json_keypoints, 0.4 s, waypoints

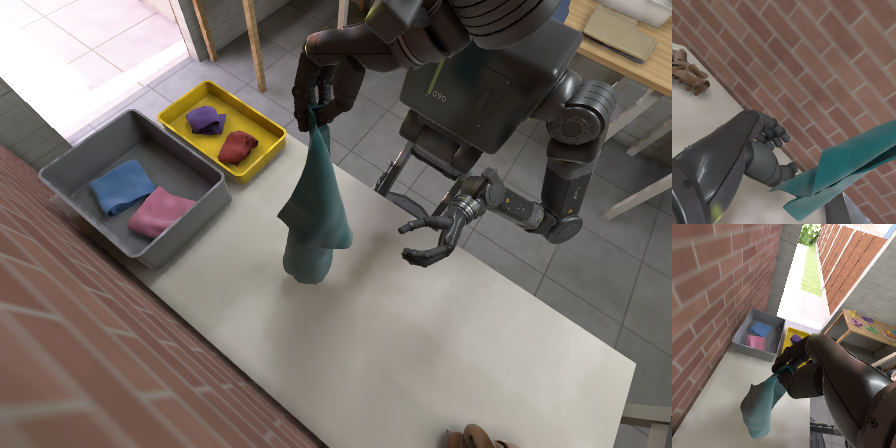R 491 -77 584, 33 -5 -94, -12 -99 1, 0, tips 15 49 121, 28 54 125, 4 55 125, -12 50 121, -28 52 109. L 391 94 271, 68 -73 -12, -73 -68 0, 33, tips 15 -23 125, 21 -71 126, 4 -71 125, -12 -72 122, -27 -74 109. Base. Camera 713 95 892, -38 -21 -90, -60 79 7
{"right": {"points": [451.0, -70.5, 697.4, 492.0, -66.6, 584.3, 489.5, -86.4, 584.5], "thumb": [15.4, 49.0, 120.6], "index": [27.7, 53.8, 125.0], "middle": [4.5, 55.3, 125.0], "ring": [-12.4, 49.8, 121.5], "little": [-27.5, 51.8, 109.5]}, "left": {"points": [309.9, 180.9, 285.0, 371.4, 75.5, 271.0, 410.4, 111.7, 270.8], "thumb": [14.6, -22.7, 124.6], "index": [20.9, -70.9, 125.6], "middle": [3.6, -71.0, 125.3], "ring": [-12.4, -71.9, 121.9], "little": [-27.1, -73.7, 108.9]}, "base": [0.0, 0.0, 0.000]}

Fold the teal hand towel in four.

{"right": {"points": [451.8, -70.8, 700.0, 494.1, -68.1, 587.3, 490.8, -87.8, 587.3], "thumb": [19.6, 71.6, 107.3], "index": [19.7, 37.7, 117.0], "middle": [4.1, 46.8, 120.6], "ring": [-12.5, 49.8, 121.5], "little": [-27.1, 52.5, 109.5]}, "left": {"points": [306.4, 178.1, 283.3, 369.6, 73.5, 269.4, 408.2, 110.6, 269.3], "thumb": [14.7, -22.8, 124.6], "index": [20.9, -71.0, 125.6], "ring": [-12.4, -71.6, 121.8], "little": [-27.2, -73.8, 108.9]}, "base": [0.0, 0.1, 0.000]}
